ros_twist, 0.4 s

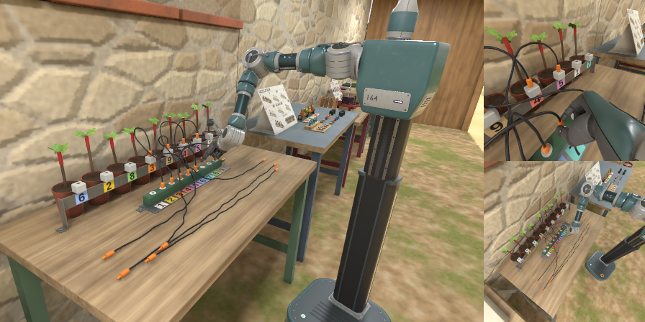R 289 -620 86, 41 -48 -77, -76 -64 0, 1, tips 15 36 124, 16 59 125, 7 45 63, -10 43 56, -22 42 51. Base. Camera 1054 316 558, -68 -63 -37, -69 72 6

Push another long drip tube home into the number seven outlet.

twist: {linear: {x: 0.001, y: 0.001, z: -0.011}, angular: {x: -0.06, y: -0.06, z: 0.00}}
gripper: {position: 0.000}
thumb: {thumb_x: 0.000, thumb_y: 0.000, thumb_z: 0.000}
index: {index_x: 0.000, index_y: 0.000, index_z: 0.000}
middle: {middle_x: 0.000, middle_y: 0.000, middle_z: 0.000}
ring: {ring_x: 0.000, ring_y: 0.000, ring_z: 0.000}
little: {little_x: 0.000, little_y: 0.000, little_z: 0.000}
cmd_vel: {linear: {x: 0.000, y: 0.000}, angular: {z: 0.000}}
